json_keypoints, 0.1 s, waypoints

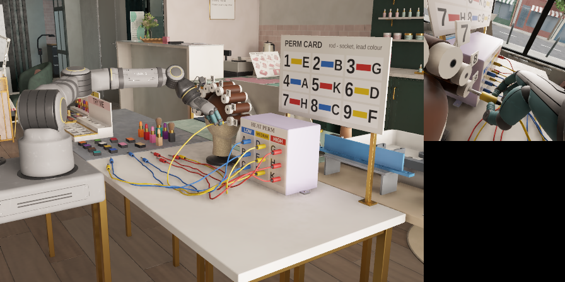R 618 38 165, 50 -4 -86, -8 -100 0, 4, tips 14 26 91, 16 48 92, 6 37 55. Base. Camera -203 -1170 486, 53 81 -25, 83 -55 0
{"arm": {"points": [558.2, 42.0, 268.6, 619.3, 49.5, 164.9, 617.5, 25.7, 164.8], "thumb": [13.7, 26.2, 90.9], "index": [15.6, 48.1, 91.6], "middle": [5.6, 37.2, 55.1]}, "base": [0.0, 0.0, 0.000]}

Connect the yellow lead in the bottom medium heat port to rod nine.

{"arm": {"points": [562.6, 41.4, 270.6, 623.6, 47.1, 166.9, 622.1, 27.1, 166.8], "thumb": [14.7, 38.2, 84.9], "index": [17.6, 38.1, 85.6], "middle": [5.6, 37.0, 54.6]}, "base": [0.3, 0.8, 0.000]}
